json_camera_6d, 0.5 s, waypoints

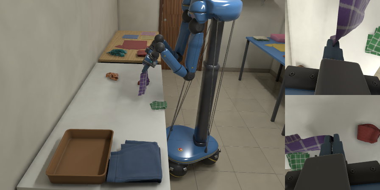R 17 -279 2010, -51 75 41, -4 -50 87, 7. L 10 -184 1827, -51 69 52, 86 47 21, 2. Base. Camera 950, 2 -89 -45
{"right": {"position": [0.017, -0.279, 2.010], "rotation": [-0.857, -0.430, -0.282, -0.036, -0.497, 0.867], "gripper": 0.007}, "left": {"position": [0.010, -0.184, 1.827], "rotation": [0.107, -0.554, 0.826, 0.856, 0.473, 0.207], "gripper": 0.002}, "base": [0.000, 0.000, 0.000]}

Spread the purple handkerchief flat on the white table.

{"right": {"position": [0.019, -0.260, 2.023], "rotation": [-0.865, -0.420, -0.275, -0.037, -0.493, 0.869], "gripper": 0.005}, "left": {"position": [0.011, -0.166, 1.839], "rotation": [0.105, -0.560, 0.822, 0.862, 0.464, 0.205], "gripper": 0.000}, "base": [0.000, 0.000, 0.000]}
